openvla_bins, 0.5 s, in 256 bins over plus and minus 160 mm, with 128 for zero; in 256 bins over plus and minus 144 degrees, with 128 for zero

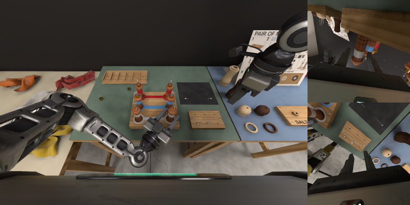R 290 -19 371, 0 58 82, 64 -63 44, 30. L 75 52 447, 62 -64 45, -78 -51 36, 50. Base. Head 0 55. Camera 490, 0 -57 -82

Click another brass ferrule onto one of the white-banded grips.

128 128 128 128 128 128 70 121 86 92 125 126 125 97 128 128 128 128 128
